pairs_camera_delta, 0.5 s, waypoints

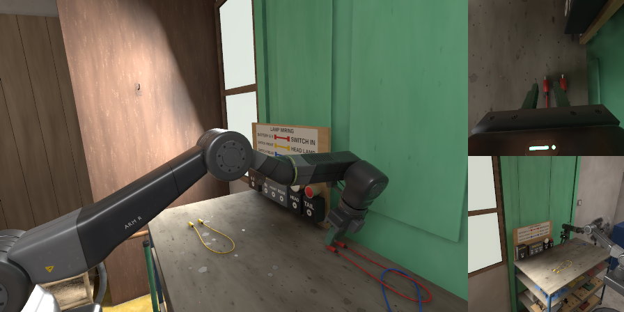R 297 246 745, -15 83 54, 87 -15 47, 31. Base. Camera 450, -7 -98 -20

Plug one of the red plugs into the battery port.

position x=+0 y=+27 z=+6 rotation rx=+0.2 ry=+0.3 rz=-0.1 | base forward=+0 left=+0 turn_left=+0.0
